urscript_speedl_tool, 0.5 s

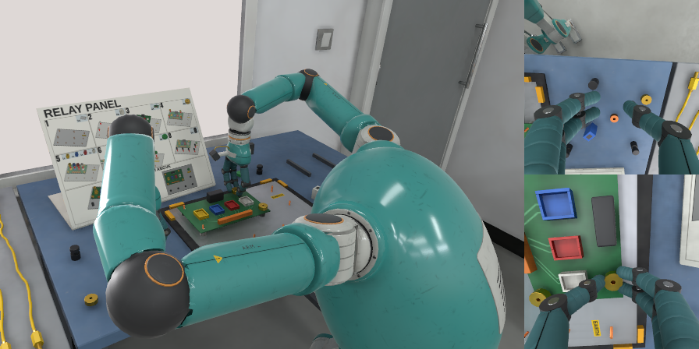R -27 579 1025, 0 100 0, -56 0 83, 13, tips 0 -16 145, 12 14 146, -12 15 146. L -193 506 630, -1 100 1, -82 0 -58, 29, tips 0 24 145, 12 -23 146, -12 -22 146. Base. Camera 623, 4 46 89, 100 -8 0

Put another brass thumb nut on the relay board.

speedl(in_tool([-0.001, 0.001, 0.000, 0.00, 0.00, 0.17]), a=5) # right
rq_move(254) # right
set_thumb([0.000, 0.000, 0.000]) # right
set_index([0.000, 0.000, 0.000]) # right
set_middle([0.000, 0.000, 0.000]) # right
speedl(in_tool([0.000, 0.000, 0.000, 0.00, 0.00, 0.00]), a=5) # left
rq_move(196) # left
set_thumb([0.000, 0.000, 0.000]) # left
set_index([0.000, 0.000, 0.000]) # left
set_middle([0.000, 0.000, 0.000]) # left
set_base([0.000, 0.000, 0.000])
